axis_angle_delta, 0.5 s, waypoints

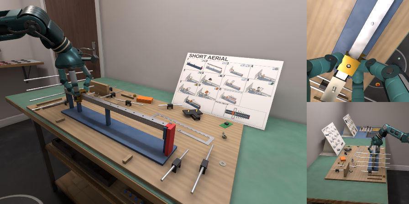R 409 -254 121, 6 -4 -100, -100 1 -6, 14, tips 0 -34 152, 5 3 151, -5 3 151. Base. Camera 110 -785 315, 78 49 -38, 55 -83 5

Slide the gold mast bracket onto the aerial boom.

position: 0.0 0.0 -0.4; gripper: 2.1; thumb: 0.0 2.0 -0.7; index: -2.4 -1.4 -1.9; middle: 2.3 -1.4 -1.9
base: 0.0 0.0 0.0
